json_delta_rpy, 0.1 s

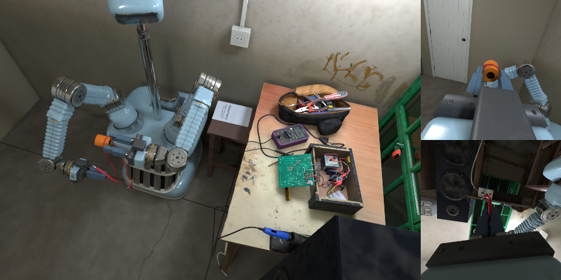R 464 -22 674, -12 98 -17, -91 -18 -38, 8. L 472 107 988, 12 -98 17, -99 -12 0, 37. Camera 864 540 1729, -56 -14 -82, -29 96 4

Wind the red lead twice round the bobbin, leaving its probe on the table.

{"right": {"position": {"x": -21.2, "y": 2.5, "z": 6.6}, "rotation": {"roll": -0.3, "pitch": 2.4, "yaw": -0.2}, "grip": 0.00}, "left": {"position": {"x": 17.7, "y": 1.4, "z": -6.6}, "grip": 0.29}}
